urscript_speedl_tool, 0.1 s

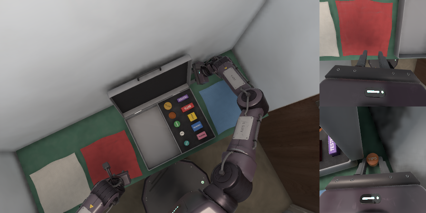R 144 1284 378, -68 72 -16, -24 0 97, 34. L -185 1166 -106, -7 98 19, 94 0 34, 33. Base. Camera 2110, 0 98 18, 100 0 0

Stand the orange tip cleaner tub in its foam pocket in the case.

speedl(in_tool([0.006, -0.005, -0.018, 0.00, 0.00, 0.00]), a=5) # right
rq_move(184) # right
speedl(in_tool([0.000, 0.000, 0.000, 0.00, 0.00, 0.00]), a=5) # left
rq_move(179) # left
set_base([0.000, 0.000, 0.00])
